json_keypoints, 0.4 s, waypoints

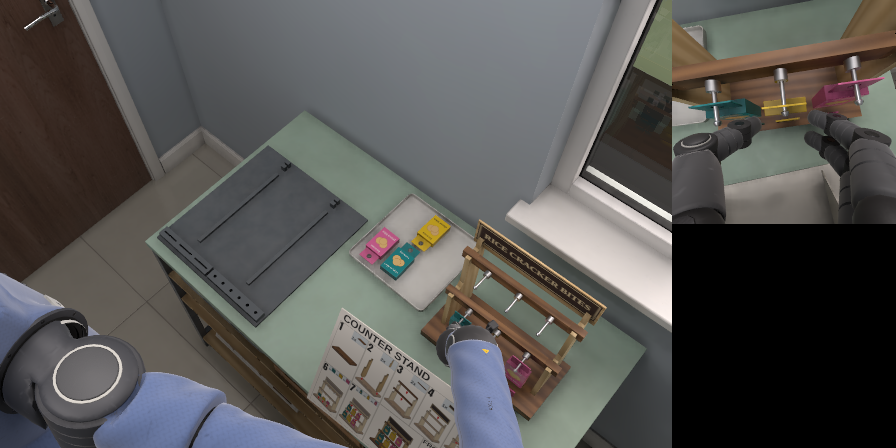R 638 -621 144, 42 -11 -90, -40 -91 -8, 58, tips 0 -41 177, 15 40 178, -15 39 178. Base. Camera 19 -694 1620, 43 31 -85, 52 -85 -4
{"arm": {"points": [587.6, -608.1, 252.5, 653.4, -585.3, 147.2, 622.1, -656.9, 141.3], "thumb": [0.0, -41.2, 177.0], "index": [15.2, 40.1, 178.4], "middle": [-15.2, 39.1, 178.2]}, "base": [0.0, 0.0, 0.000]}

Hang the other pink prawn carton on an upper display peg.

{"arm": {"points": [571.4, -604.5, 264.2, 637.3, -581.4, 159.0, 605.8, -653.4, 153.0], "thumb": [0.0, -41.5, 177.0], "index": [15.2, 39.8, 178.7], "middle": [-15.2, 39.6, 178.2]}}
